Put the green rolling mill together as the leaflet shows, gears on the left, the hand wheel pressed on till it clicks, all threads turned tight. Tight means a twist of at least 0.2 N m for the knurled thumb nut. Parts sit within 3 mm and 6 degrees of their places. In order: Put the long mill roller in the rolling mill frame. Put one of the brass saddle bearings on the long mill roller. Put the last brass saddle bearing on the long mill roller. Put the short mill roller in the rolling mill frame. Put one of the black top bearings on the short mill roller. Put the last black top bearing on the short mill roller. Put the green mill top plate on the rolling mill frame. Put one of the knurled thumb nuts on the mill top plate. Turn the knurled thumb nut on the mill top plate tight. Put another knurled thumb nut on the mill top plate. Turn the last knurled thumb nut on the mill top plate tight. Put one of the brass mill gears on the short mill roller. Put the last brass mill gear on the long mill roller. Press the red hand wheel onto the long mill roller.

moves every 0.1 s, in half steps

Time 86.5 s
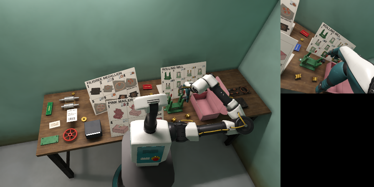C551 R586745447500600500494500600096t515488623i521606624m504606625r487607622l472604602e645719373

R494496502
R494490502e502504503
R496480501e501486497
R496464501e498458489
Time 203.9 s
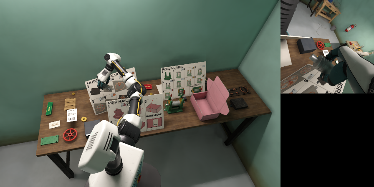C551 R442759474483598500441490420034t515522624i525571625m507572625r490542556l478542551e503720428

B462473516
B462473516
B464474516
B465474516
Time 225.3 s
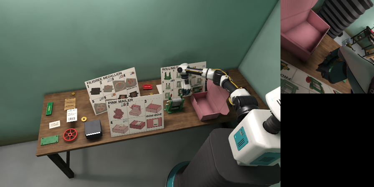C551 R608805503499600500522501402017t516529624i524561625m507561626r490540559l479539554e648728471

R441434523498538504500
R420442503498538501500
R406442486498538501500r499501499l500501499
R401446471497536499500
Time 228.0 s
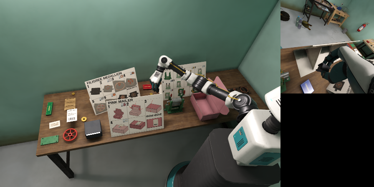C551 R540771481503599486441491420017t516529624i524561625m507561626r490542556l478542551e613734459

B496501495
B486503482
B473507464
B461510448
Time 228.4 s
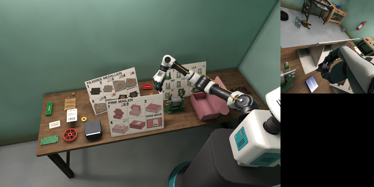C551 R551772485503599486437491423017t516529624i524561625m507561626r490542556l478542551e625734460

B453513439
B452513437
R502496492500502500500 B457511444
B467508457
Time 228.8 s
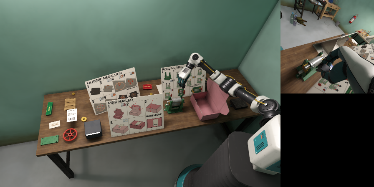C551 R598770492499599486424491435017t516529624i524561625m507561626r490542556l478542551e663734456

B482505476
R485502503t501515496m499491496r500501500
hold
hold
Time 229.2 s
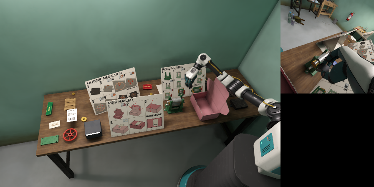C551 R606771493499599486421491439017t515529624i524561625m506561625r490543556l478542551e670734454

hold
hold
hold
hold
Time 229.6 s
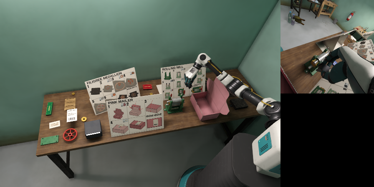C551 R607771494499599486421491439017t515529624i524561625m506561625r490543556l478542551e672734454

hold
hold
hold
R497496495
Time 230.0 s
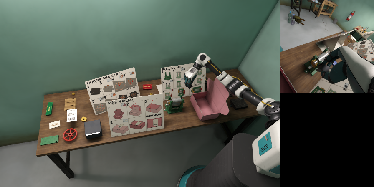C551 R607771494500599486421491439017t515529624i524561625m506561625r490543556l478542551e671734454

R473494485502508496500
R442494474504516495500
R412496463506524491500
R399498455509528492500
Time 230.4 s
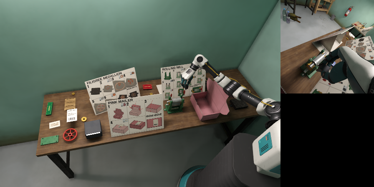C551 R597771490502599488416495446017t515529624i524561625m506561625r490543556l478542551e665737451

R398498446511532495500
R408502442513534498500
R422510442513534501500
R439520445512532504500
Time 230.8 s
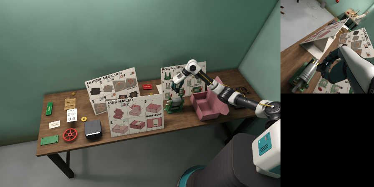C551 R579773480503600495406500465017t515529624i524561625m506561625r490543556l478542551e657745443

R454528454509526503500
R465528463509518503500
R481516479506510501500
hold
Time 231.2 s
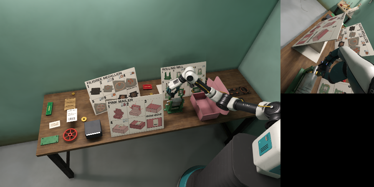C551 R571778473501600500402501478017t515529624i524561625m506561625r490543556l478542551e655753436

R501496497
hold
R502496496501500502500
hold
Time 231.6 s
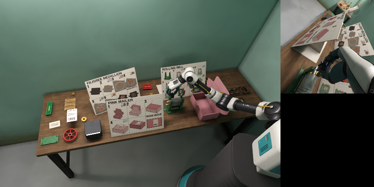C551 R571779473500600500402500479017t515529624i524561625m506561625r490543556l478542551e656753436

hold
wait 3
R503494501
hold
hold
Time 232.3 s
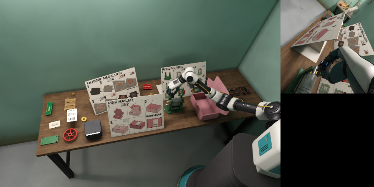C551 R571778474500600500402500479017t515529624i524561625m506561625r490543556l478542551e656753436

hold
R501516494
R500532493500498500500
R501536494
R501520497
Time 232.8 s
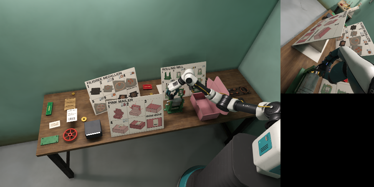C551 R571784473500600500402500478017t515529624i524561625m506561625r490543556l478542551e656754435

R501512497
R501510497
R501514497
R502518496
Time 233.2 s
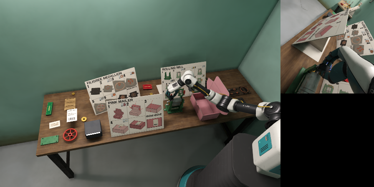C551 R571787473500600500402500478017t515529624i524561625m506561625r490543556l478542551e656755434

R502522496i498492497
R502520496
R501518497
R501512497
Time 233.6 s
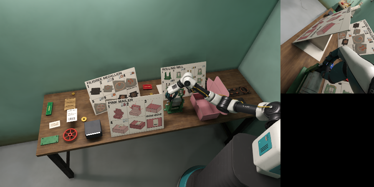C551 R571792473500600500402500478017t515529624i523561625m506561625r490543556l478542551e656756433

R501508497
R503504498
hold
hold
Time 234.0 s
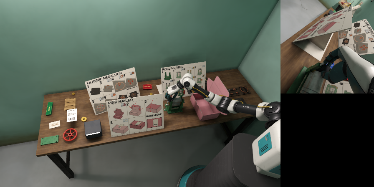C551 R571794473500600500402500478017t515529624i523561625m506561625r490543556l478542551e656756433

hold
R501498497t500508498i500496499m500496498
R501500497t500499500i500499500m500499500
Rt500498500i500502500m500502500
R503496498t500496500i500504500m500504500
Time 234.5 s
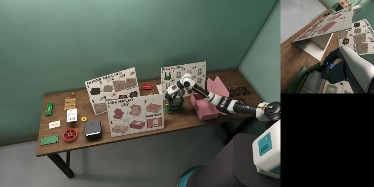C551 R571794473500600500402500478020t515527624i523562625m506562626r490543556l478542551e656756433

R503472498t500491500i500510500m500511500r500499502l500499501
R503446498t500490500i500510500m500511500r500498504l500500503
R501426497t500496500i500507500m500507500r500499503l500499504
R502428496r500499506
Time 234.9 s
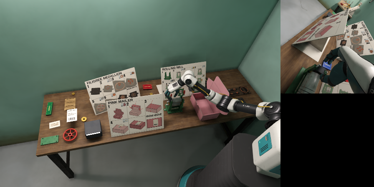C551 R571785473500600500402500478039t515519624i523572625m506573626r490541560l478541554e656755434

R499450496t500502500r500499505l501498505
hold
R501494497r500500502
Rr500500502l500500502
hold
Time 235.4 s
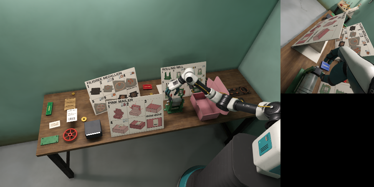C551 R571780473500600500402500478037t515521624i523573625m506573626r490540565l478539559e656753435

Ri500502500m500499499
Rt500493501i499510502m499490495
Rt500481501i496521501m499478479
Rt500472500i495525500m500472459
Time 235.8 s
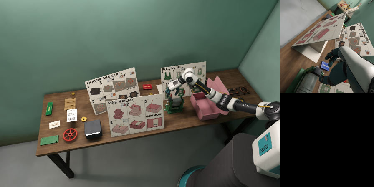C551 R571780473500600500402500478048t515509626i521588627m505556612r490540566l478539560e656753435

Rt500474498i494523497m501481459
Ri495513497m501493475
Rm501500488
Rm500500495
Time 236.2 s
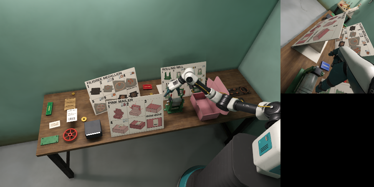C551 R571780473500600500402500478071t515489623i515605624m506543577r490540566l478539560e656753435

Rm500500496
R512488511500494500500t500516501i500489501
R531472535499482498500
R553460561499472498500t500514501i500486501
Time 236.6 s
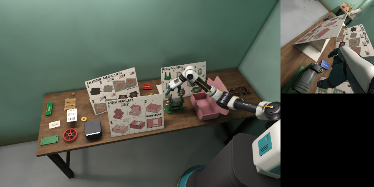C551 R574778478501600500404501471051t515502625i515595625m506543574r490540566l478539560e656751438

R572462574499466498500t500511500i500487500
R587468579501464502500t500513500i500487500
R596470575501464504500t500513500i500488500
R604474560504466507500t500511500i500488500
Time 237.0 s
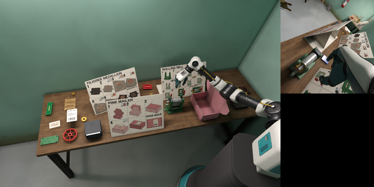C551 R591772493499600500414499450030t515516625i515579625m506543574r490540566l478539560e661740448

R609484547510468510500t500502500i500495500
R598502528516474509500t501516497i502482497m500500498r500500498l501500498
R575518507518480505500t500500499i500499500m500501500r499500500l501500500
R545522491517486500500t501516497i501484497m500500499r500500499l500500499
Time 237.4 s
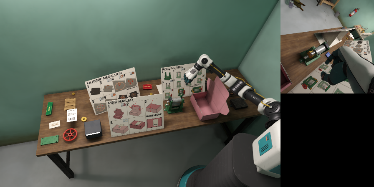C551 R607774499494599510423501436016t516525623i516568625m506544573r490540565l479539559e679736455

R519512489t499495501i498506501m500500501r500500501l500500501
Rm500500501
R499498496
hold
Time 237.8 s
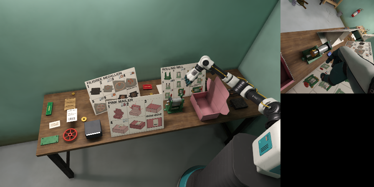C551 R608775498494599513424503435021t515522624i515572625m506544574r490540566l479539560e684736455

hold
B500495495
B499487488
B499478479
